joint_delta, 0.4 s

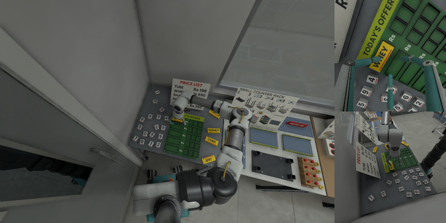R joints 73 42 -95 91 -104 75 73, 501 -150 46, 0 -1 -100, -94 35 0, 65, tips 0 -39 199, 33 20 199, -34 20 199. Torso joints 449. Base. Camera 43 -15 1154, 45 -5 -89, -12 -99 0

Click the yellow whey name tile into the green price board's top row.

R498500499505498500504501t500500500i500500500m500500500 B500500500
